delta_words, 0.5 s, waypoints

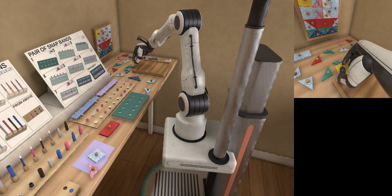R -97 579 1387, -47 88 -5, -23 -6 97, 0, tips 24 51 154, 26 81 157, 9 62 99, -14 58 88, -31 57 79. Base. Camera 640, 0 54 84, 100 0 0

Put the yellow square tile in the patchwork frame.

R right 34 down 22 near 26 tipnear 1 ccw 4t500501499i500499499m500500500r500500500l501500501
